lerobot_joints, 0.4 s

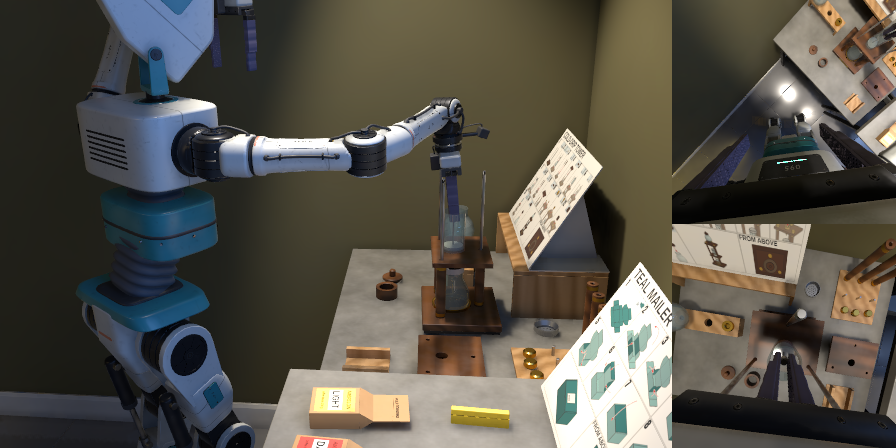R joints 90 55 -81 63 81 -94 -122, 559 -488 991, 7 -8 -99, -78 -62 0, 13. L joints 156 5 -104 67 -26 110 -114, 302 4 1351, 0 0 -100, 0 -100 0, 128. Torso joints 383. Base. Camera -773 -1398 1555, 67 66 -34, 69 -72 -3
{"right_j1.pos": 89.6, "right_j2.pos": 55.1, "right_j3.pos": -80.8, "right_j4.pos": 62.5, "right_j5.pos": 80.5, "right_j6.pos": -94.4, "right_j7.pos": -121.7, "right_grip.pos": 10, "left_j1.pos": 156.2, "left_j2.pos": 5.5, "left_j3.pos": -103.7, "left_j4.pos": 67.3, "left_j5.pos": -26.1, "left_j6.pos": 109.9, "left_j7.pos": -114.4, "left_grip.pos": 100, "t1.pos": 383.3, "forward.pos": 0.0, "left.pos": 0.0, "turn_left.pos": 0.0}

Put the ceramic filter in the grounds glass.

{"right_j1.pos": 89.5, "right_j2.pos": 55.1, "right_j3.pos": -80.8, "right_j4.pos": 62.5, "right_j5.pos": 80.5, "right_j6.pos": -94.4, "right_j7.pos": -121.7, "right_grip.pos": 22, "left_j1.pos": 156.2, "left_j2.pos": 5.5, "left_j3.pos": -103.7, "left_j4.pos": 67.2, "left_j5.pos": -26.1, "left_j6.pos": 109.9, "left_j7.pos": -114.4, "left_grip.pos": 100, "t1.pos": 383.2, "forward.pos": 0.0, "left.pos": 0.0, "turn_left.pos": 0.0}
